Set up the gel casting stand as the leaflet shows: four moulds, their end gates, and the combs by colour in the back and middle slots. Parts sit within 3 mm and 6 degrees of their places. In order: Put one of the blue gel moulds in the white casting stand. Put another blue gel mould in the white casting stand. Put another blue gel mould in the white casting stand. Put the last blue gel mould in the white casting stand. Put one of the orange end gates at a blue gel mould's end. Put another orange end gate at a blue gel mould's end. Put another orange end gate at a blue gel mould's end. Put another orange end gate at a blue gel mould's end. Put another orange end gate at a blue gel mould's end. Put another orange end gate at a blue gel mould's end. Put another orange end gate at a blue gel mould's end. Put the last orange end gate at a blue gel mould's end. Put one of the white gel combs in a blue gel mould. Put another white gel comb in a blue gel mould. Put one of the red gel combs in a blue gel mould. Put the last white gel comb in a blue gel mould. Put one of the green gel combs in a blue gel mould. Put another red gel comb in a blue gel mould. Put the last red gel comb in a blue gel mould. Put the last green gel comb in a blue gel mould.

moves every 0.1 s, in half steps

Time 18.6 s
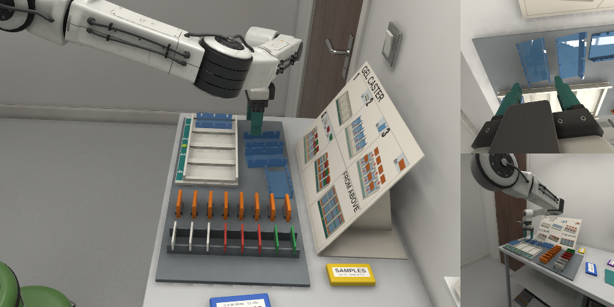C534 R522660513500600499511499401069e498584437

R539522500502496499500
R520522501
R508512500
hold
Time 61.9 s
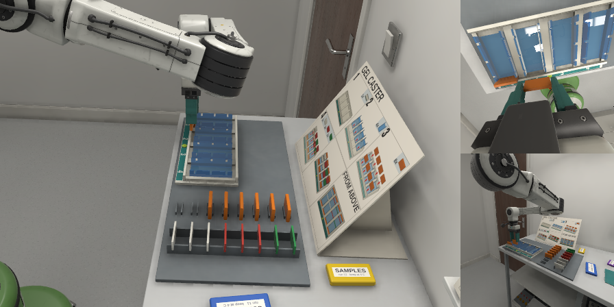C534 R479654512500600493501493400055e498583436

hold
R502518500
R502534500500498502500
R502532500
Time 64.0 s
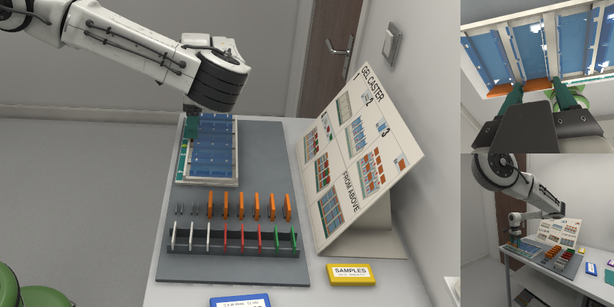C534 R479665512499600500502500400064e496589432

hold
hold
hold
R500474500
R501454496500500500506
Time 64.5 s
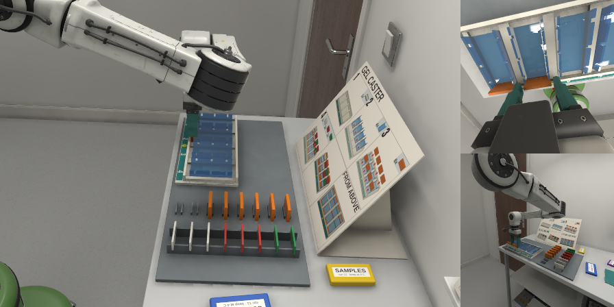C534 R479661512499600500502500400064e496588432

R507458479e501482473
R513480456
R522494431
R527498412500500498500
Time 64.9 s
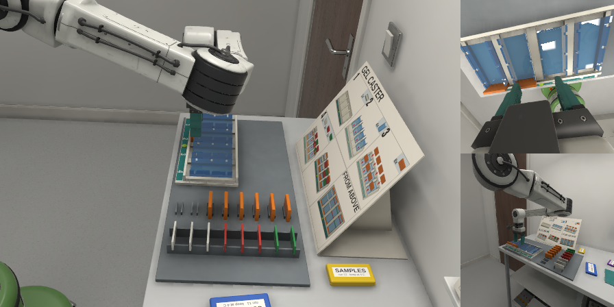C534 R483657501499600500502500400070e495584423

R527500402
R527500402
R525500403e460482407
R523498403e453484410
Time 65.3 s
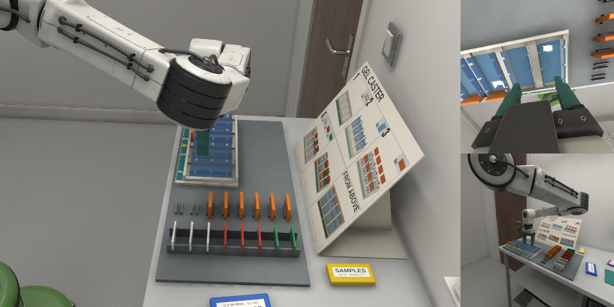C534 R489657481500600500502500400070e489580403

R519500400
R518500399
R516500399498502500500
R515500401
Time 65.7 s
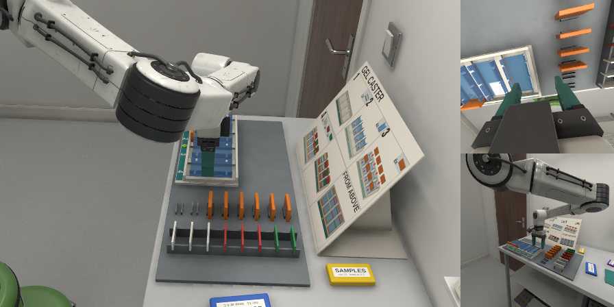C534 R492657463500600500502500400070e478575385

R513502400e435480432
R510508404500500500500
R506520427
R504530453
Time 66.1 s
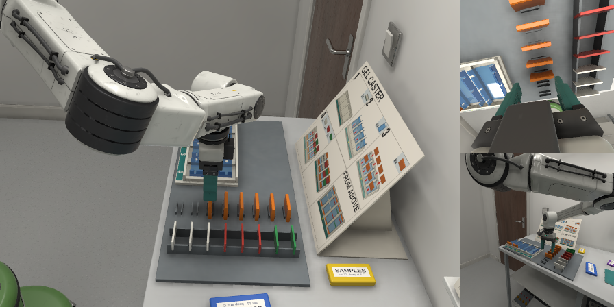C534 R495660443500600500501500400070e466571373

R502522478
R500508492
hold
hold
hold
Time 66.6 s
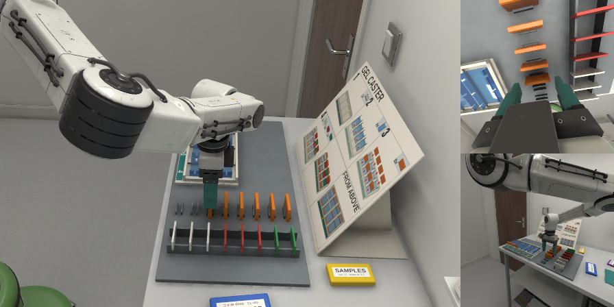C534 R495662441500600500501500400070e464572371

R500512500
R500524500
R498526500
R500520500
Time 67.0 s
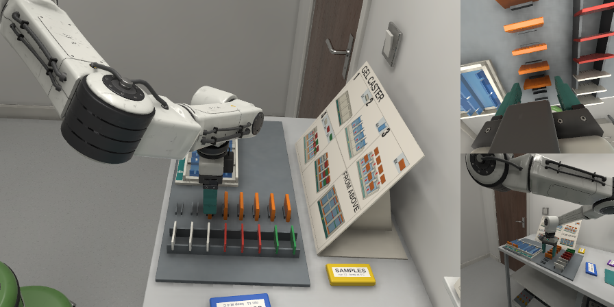C534 R495667441500600500501500400070e464574372

R500512500
hold
hold
R500498500500500500479
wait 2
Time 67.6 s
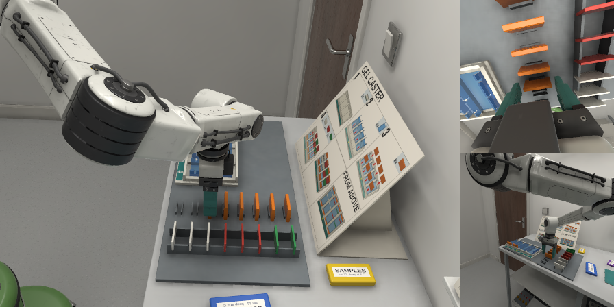C534 R495668441500600500501500400070e464575372

hold
hold
hold
hold
hold
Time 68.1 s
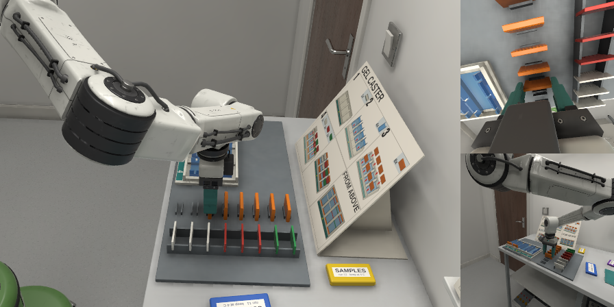C534 R495668441500600500501500400055e464575372

R498466500
R500434502e497462489
R500426508498500500500e503462495
R496440524
